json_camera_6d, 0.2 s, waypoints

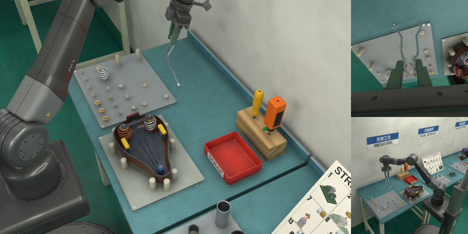R -11 -282 1342, -25 71 66, 26 71 -66, 22. Base. Camera 1002, -1 -70 -72
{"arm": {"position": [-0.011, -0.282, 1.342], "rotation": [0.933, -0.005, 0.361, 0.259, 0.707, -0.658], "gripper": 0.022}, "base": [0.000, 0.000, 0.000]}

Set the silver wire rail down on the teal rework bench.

{"arm": {"position": [0.001, -0.282, 1.341], "rotation": [0.943, 0.211, 0.256, 0.024, 0.725, -0.688], "gripper": 0.000}, "base": [0.000, 0.000, 0.000]}
